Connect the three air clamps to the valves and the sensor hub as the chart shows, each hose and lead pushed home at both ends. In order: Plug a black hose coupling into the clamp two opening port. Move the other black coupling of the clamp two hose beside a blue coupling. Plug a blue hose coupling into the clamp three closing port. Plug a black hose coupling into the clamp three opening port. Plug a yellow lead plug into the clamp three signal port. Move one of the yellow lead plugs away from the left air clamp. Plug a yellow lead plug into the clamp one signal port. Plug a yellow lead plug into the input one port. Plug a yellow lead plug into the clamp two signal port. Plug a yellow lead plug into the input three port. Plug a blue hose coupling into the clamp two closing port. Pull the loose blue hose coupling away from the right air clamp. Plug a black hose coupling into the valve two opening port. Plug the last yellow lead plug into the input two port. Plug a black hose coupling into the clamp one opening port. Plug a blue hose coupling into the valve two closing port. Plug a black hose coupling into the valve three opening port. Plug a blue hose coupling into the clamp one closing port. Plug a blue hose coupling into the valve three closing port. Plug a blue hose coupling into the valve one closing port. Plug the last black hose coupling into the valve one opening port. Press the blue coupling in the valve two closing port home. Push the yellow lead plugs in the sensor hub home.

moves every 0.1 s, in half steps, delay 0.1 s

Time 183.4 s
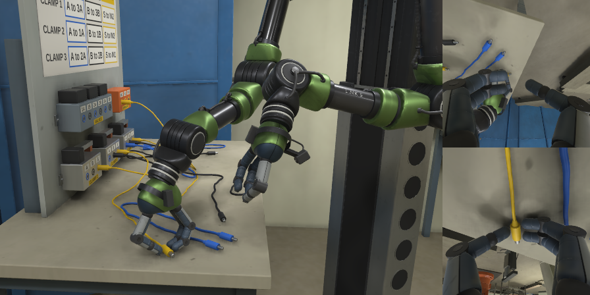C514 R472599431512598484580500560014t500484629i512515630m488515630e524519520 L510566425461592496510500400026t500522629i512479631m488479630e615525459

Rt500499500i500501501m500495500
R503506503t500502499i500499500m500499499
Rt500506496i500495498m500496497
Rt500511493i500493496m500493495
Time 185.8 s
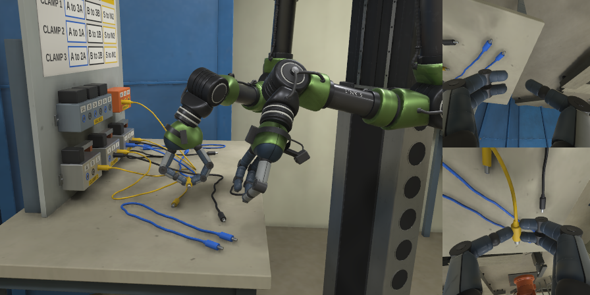C514 R482576475512598485599489507008t500487628i512513630m488512630e546528556 L510566425461592496510500400026t500522629i512479631m488479630e615525459

R532486633504556501500
R532486633505556502500
R529484632504556505500
R529482632504556505500
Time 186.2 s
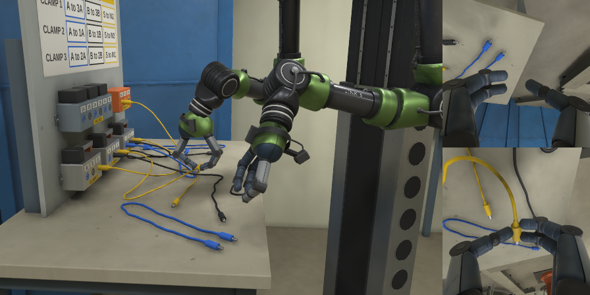C514 R487574497506598484596490476008t500487628i512513630m488512630e557526569 L510566425461592496510500400026t500522629i512479631m488479630e615525459

R520476631504556505500
R506466628504554505500
R484454625502552506500
R462440623502548506500
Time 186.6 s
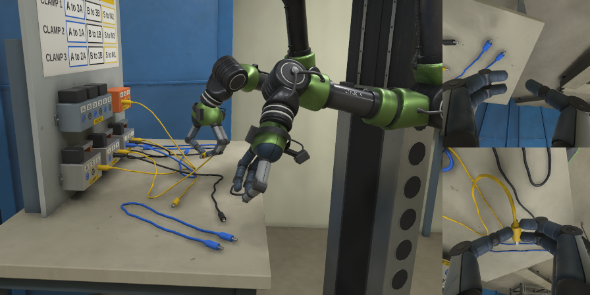C514 R489569518499599484585493447008t500487628i512513630m488512630e569522576 L510566425461592496510500400026t500522629i512479631m488479630e615525459

R443432623501546504500
R426428625501546504500
R416428626501546502500
R411432628503546501500
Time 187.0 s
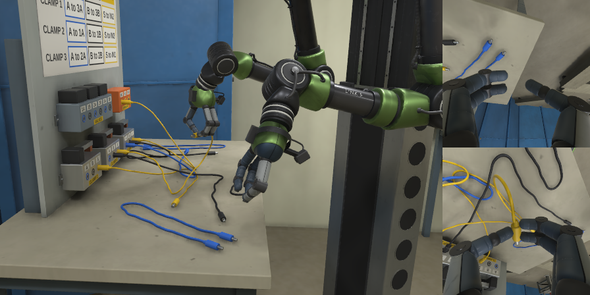C514 R480558538492599485568494427008t500487628i512513630m488512630e572523565 L510566425461592496510500400026t500522629i512479631m488479630e615525459

R407436632503546501500
R406440634503546501500
R407444636501546504500
R406448639501548504500t500509496i500490495
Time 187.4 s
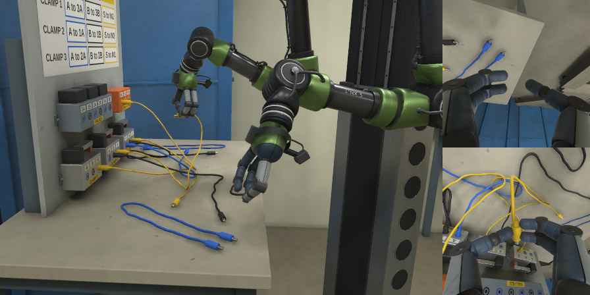C514 R465548559488598487547494412008t500487628i512513630m488512630e556527555 L510566425461592496510500400026t500522629i512479631m488479630e615525459

R406454639501548504500
R404460639503548501500
R404472635503546501500
R405484624503542501500
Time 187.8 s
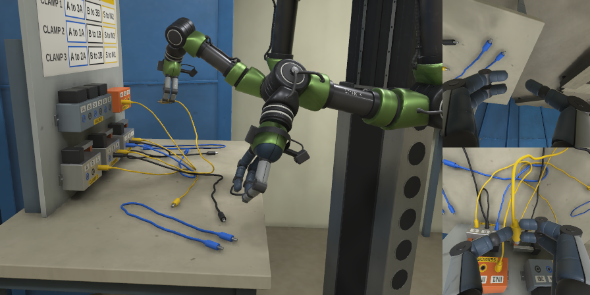C514 R450541581484598491522494403008t500487629i512512630m488512630e534527557 L510566425461592496510500400026t500522629i512479631m488479630e615525459

R410498603503534501500
R418510579503526501500
R430518553501518502500
R446520528
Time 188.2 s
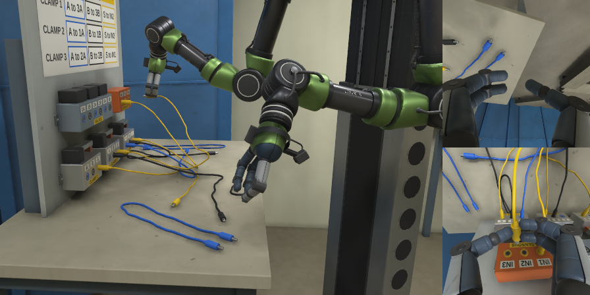C514 R435542597483598494503494400008t500487629i512512630m488512630e519524562 L510566425461592496510500400026t500522629i512479631m488479630e615525459

R464516511
R478510504
R489506500503500501500t500506497i500493496m500494497
hold
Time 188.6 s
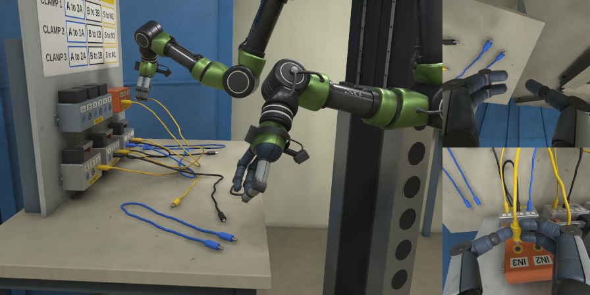C514 R429545600482598494500494400008t500487629i512512630m488512630e515523563 L510566425461592496510500400026t500522629i512479631m488479630e615525459

hold
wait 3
R504498499
R506496498
hold
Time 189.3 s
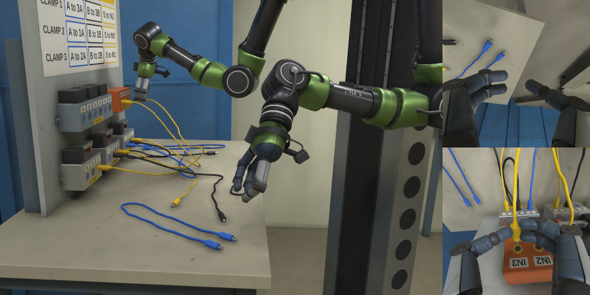C514 R428545600482598495500495400009t500486629i512512630m488512630e515523563 L510566425461592496510500400026t500522629i512479631m488479630e615525459

hold
hold
R502498499
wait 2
R497496499
R496494499500502500500
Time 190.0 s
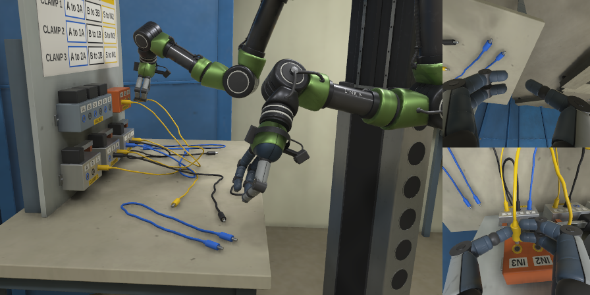C514 R428545599482598495500495400009t500486629i512512630m488512630e515523563 L510566425461592496510500400026t500522629i512479631m488479630e615525459

R489492500500504500500
R487492500
R487494498500504500500
R489498500
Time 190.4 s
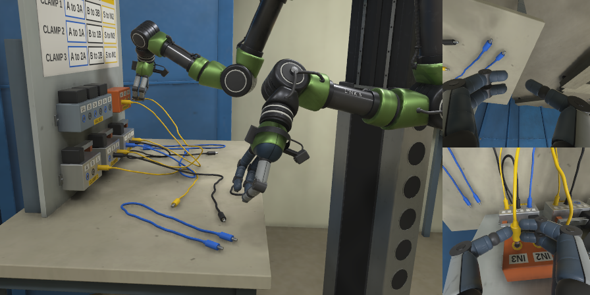C514 R426544600482598496498495400009t500486629i512512630m488512630e513522564 L510566425461592496510500400026t500522629i512479631m488479630e615525459

R489500500
R489502500
R489502500
R491500499
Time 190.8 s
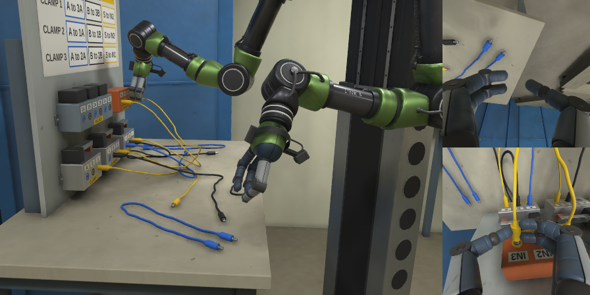C514 R424544600482598496497495400009t500486629i512512630m488512630e511521564 L510566425461592496510500400026t500522629i512479631m488479630e615525459

R494496500
R494496500
Rt500508495
Rt500510494i500492495m500493496
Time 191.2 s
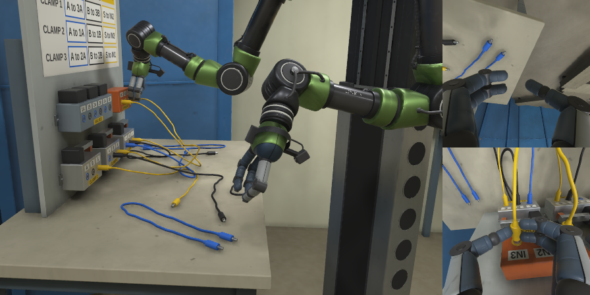C514 R423544600482598496497495400009t500486629i512512629m488512630e510521564 L510566425461592496510500400026t500522629i512479631m488479630e615525459

Rt500511494i500491495m500492496
hold
Rt500510494
hold
R496496499t500514491i500488493m500489494
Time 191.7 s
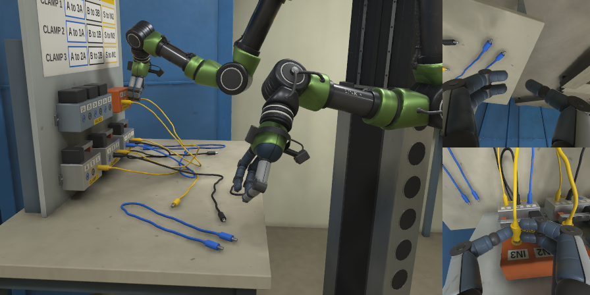C514 R423544600482598496497495400008t500487629i512512629m488512630e510521564 L510566425461592496510500400026t500522629i512479631m488479630e615525459

R492496501i500487493
R487496500t500515490m500488493
R482496502
R477496502
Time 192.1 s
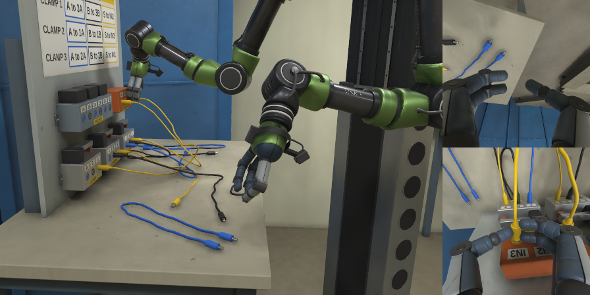C514 R422544600482598496497495400008t500488628i512513629m488512630e509520564 L510566425461592496510500400026t500522629i512479631m488479630e615525459

R475496503
R477496502
hold
R485500501
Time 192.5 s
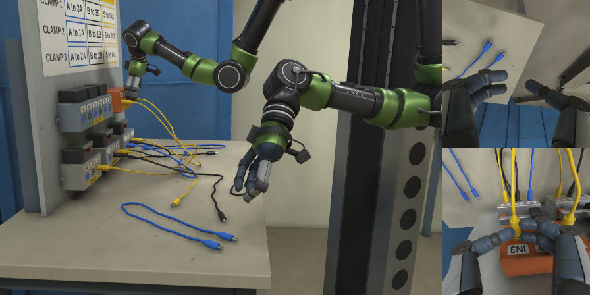C514 R420544600482598496497495400006t500489627i512512630m488512630e507519565 L511566425461592496510500400026t500522629i512479631m488479630e615525459

hold
hold
hold
R496498499t500510494i500491495m500490495
R504498499t500503498i500497498m500497498
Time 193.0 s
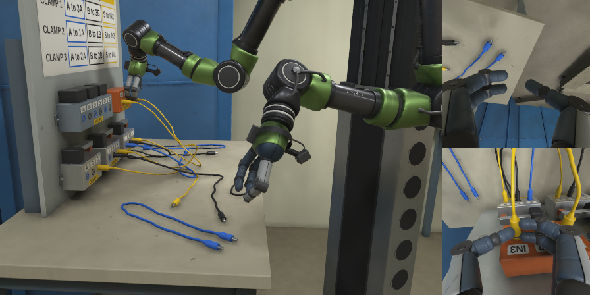C514 R420544600482598496497495400006t500489627i512512630m488512630e507519565 L511566425461592496510500400026t500522629i512479631m488479630e615525459

R506498500t500499500i500501500m500501500
Rt500498500i500502500m500502500
Rt500496500i500504500m500504500
Rt500495500i500505500m500505500
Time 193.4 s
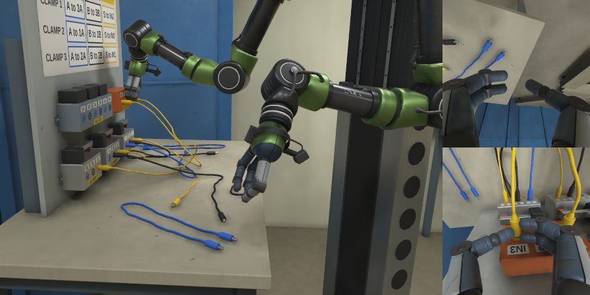C514 R420544600481598496497495400008t500488626i512513630m488512630e508520564 L510566425461592496510500400026t500522629i512479631m488479630e615525459

Rm500505500
R504498499m500505500
R508500499m500503500
R512498498m500501500
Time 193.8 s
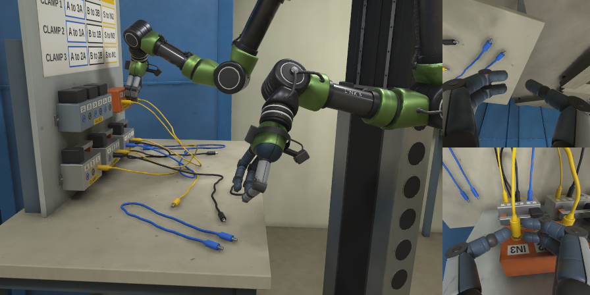C514 R421544600482598496497495400017t500484627i512518630m488518630e508520564 L510566425461592496510500400026t500522629i512479631m488479630e615525459

R516498498t500499501
R516498498t500498502
Rt500497502
Rt500498502i500501501m500500501
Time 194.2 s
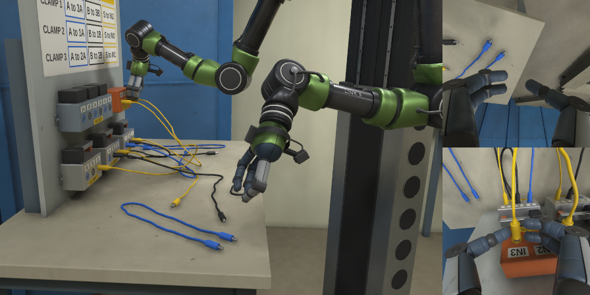C514 R423544600482598496497495400019t500483628i512518630m488519630e510521564 L510566425461592496510500400026t500522629i512479631m488479630e615525459

hold
Rt500503501i500497501m500497501
Rt500504500i500495500m500495500
Rt500505500i500495500m500495500
Rt500505500i500495500m500495500
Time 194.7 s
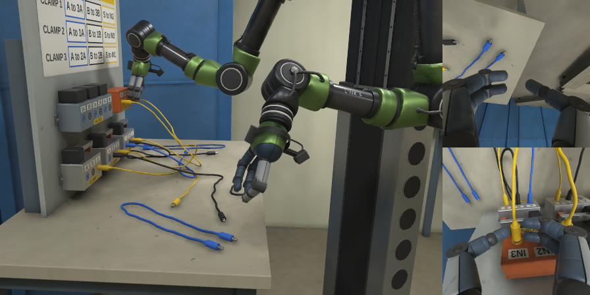C514 R423544600482598496497495400015t500484629i512515631m488516631e510521564 L510566425461592496510500400026t500522629i512479631m488479630e615525459

Rt500505500i500495500m500495500
Rt500499500i500495500m500495500
Rt500501500i500499500m500499500
Rt500507496i500495497m500495497
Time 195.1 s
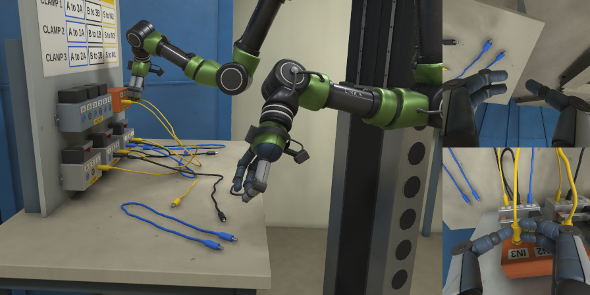C514 R423544600482598496497495400008t500486630i512511632m488512632e510521564 L510566425461592496510500400026t500522629i512479631m488479630e615525459

Rt500514491i500491494m500491494
Rt500517487i500487491m500487491
Rt500514490
Rt500515490i500486491m500486491
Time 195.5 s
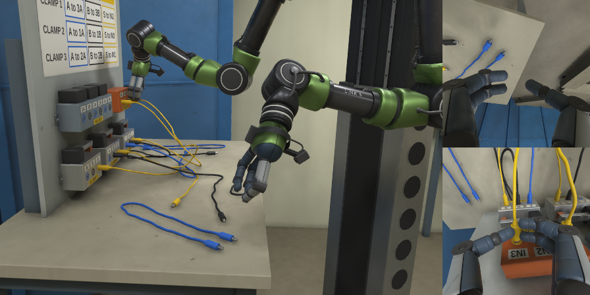C514 R423544600482598496497495400005t500489628i512511631m488512631e510521564 L510566425461592496510500400026t500522629i512479631m488479630e615525459

hold
Rt500514491
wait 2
R498498501
R494496500
R485496501
R477496502
R473496501
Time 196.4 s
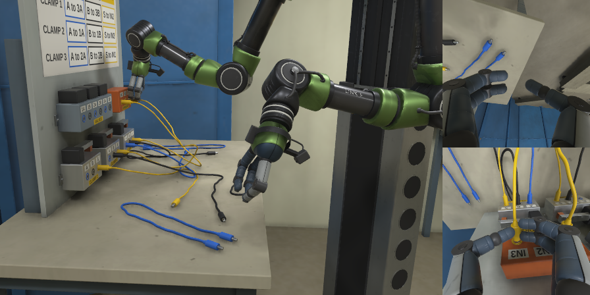C514 R423544600482598496497495400005t500489628i512511631m488512631e509520564 L511566425461592496510500400026t500522629i512479631m488479630e615525459

R471496502
Rt500515490
hold
hold
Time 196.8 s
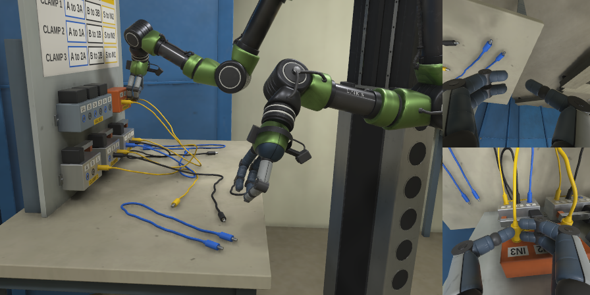C514 R422543600483598496497495400005t500489628i512512631m488512631e508520565 L511566425461592496510500400026t500522629i512479631m488479630e615525459

hold
R482498502
R485500501
R494500500
R502500499
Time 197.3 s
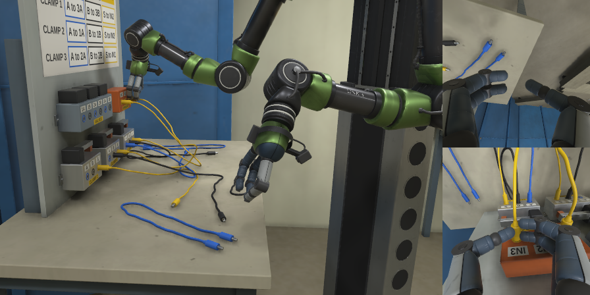C514 R422543600482598496497495400005t500489628i512512631m488512631e508520564 L511566425461592496510500400026t500522629i512479631m488479630e615525459

R506500500
R508500499
R508500499
hold
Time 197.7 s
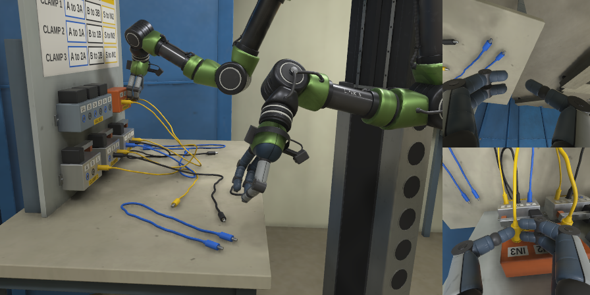C514 R422543600482598496497495400005t500489628i512512631m488512631e509520564 L510566425461592496510500400026t500522629i512479631m488479630e615525459

hold
hold
hold
hold
R504498499
